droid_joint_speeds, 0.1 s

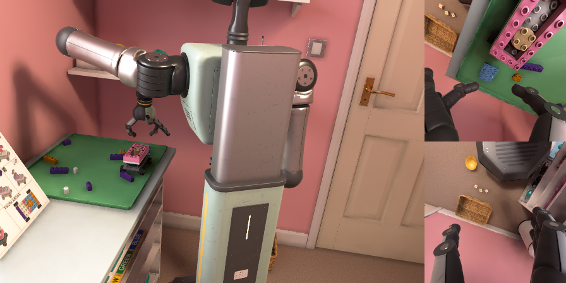R joints -13 3 -15 129 -1 -115 -74, 348 -157 8, 0 0 -100, 0 100 0, 126, tips 0 -75 145, 23 74 147, 0 74 147, -23 74 147. L joints 102 44 -114 124 -70 -12 80, 465 201 109, 18 0 -98, -5 100 -1, 55, tips 0 37 133, 23 -103 129, 0 -35 135, -23 -101 131. Torso joints 667. Base. Camera -959 452 716, 85 -34 -39, -33 -94 9

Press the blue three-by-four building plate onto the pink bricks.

[-0.01, 0.00, 0.00, 0.00, 0.00, 0.02, 0.00, 0.00, 0.000, 0.000, 0.000, 0.000, 0.000, 0.000, 0.000, 0.000, 0.000, 0.000, 0.000, 0.000, 0.12, -0.41, -0.16, -0.29, -0.07, 0.17, 1.48, 0.56, 0.000, 0.000, 0.000, 0.000, 0.000, 0.000, 0.000, 0.000, 0.000, 0.000, 0.000, 0.000, 0.005, 0.000, 0.000, 0.00]
